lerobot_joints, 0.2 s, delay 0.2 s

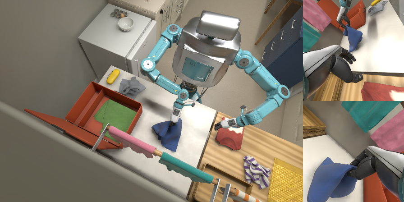R joints 91 13 -100 98 31 -80 95, 557 2 182, 25 0 -97, 97 0 25, 3, tips 12 31 125, 21 47 125, 6 50 127. L joints 35 70 -28 114 90 -65 -25, 432 302 184, 0 0 -100, -58 82 0, 50, tips 15 -14 124, 21 -80 126, 4 -79 125. Torso joints 331. Base. Camera 918 -1 1278, -38 -17 -91, -43 90 2
{"right_j1.pos": 91.1, "right_j2.pos": 13.4, "right_j3.pos": -100.0, "right_j4.pos": 97.9, "right_j5.pos": 31.2, "right_j6.pos": -80.1, "right_j7.pos": 95.3, "right_grip.pos": 3, "right_thumb_x.pos": 12.4, "right_thumb_y.pos": 30.8, "right_thumb_z.pos": 124.8, "right_index_x.pos": 20.8, "right_index_y.pos": 47.3, "right_index_z.pos": 124.6, "right_middle_x.pos": 6.4, "right_middle_y.pos": 50.0, "right_middle_z.pos": 126.6, "left_j1.pos": 35.0, "left_j2.pos": 70.2, "left_j3.pos": -27.8, "left_j4.pos": 113.8, "left_j5.pos": 90.0, "left_j6.pos": -65.2, "left_j7.pos": -24.7, "left_grip.pos": 52, "left_thumb_x.pos": 15.5, "left_thumb_y.pos": -14.3, "left_thumb_z.pos": 124.2, "left_index_x.pos": 20.9, "left_index_y.pos": -79.5, "left_index_z.pos": 125.5, "left_middle_x.pos": 4.4, "left_middle_y.pos": -79.1, "left_middle_z.pos": 125.2, "t1.pos": 331.1, "forward.pos": 0.0, "left.pos": 0.0, "turn_left.pos": 0.0}

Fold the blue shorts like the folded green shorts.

{"right_j1.pos": 88.4, "right_j2.pos": 13.7, "right_j3.pos": -103.5, "right_j4.pos": 103.8, "right_j5.pos": 23.4, "right_j6.pos": -84.4, "right_j7.pos": 101.9, "right_grip.pos": 0, "right_thumb_x.pos": 18.9, "right_thumb_y.pos": 64.7, "right_thumb_z.pos": 110.7, "right_index_x.pos": 18.6, "right_index_y.pos": 27.7, "right_index_z.pos": 114.8, "right_middle_x.pos": 4.9, "right_middle_y.pos": 37.8, "right_middle_z.pos": 119.7, "left_j1.pos": 35.0, "left_j2.pos": 70.2, "left_j3.pos": -27.9, "left_j4.pos": 113.8, "left_j5.pos": 90.0, "left_j6.pos": -65.2, "left_j7.pos": -24.7, "left_grip.pos": 52, "left_thumb_x.pos": 15.6, "left_thumb_y.pos": -14.4, "left_thumb_z.pos": 124.2, "left_index_x.pos": 21.2, "left_index_y.pos": -80.3, "left_index_z.pos": 124.8, "left_middle_x.pos": 4.4, "left_middle_y.pos": -79.2, "left_middle_z.pos": 125.2, "t1.pos": 331.4, "forward.pos": 0.1, "left.pos": 0.0, "turn_left.pos": 0.0}
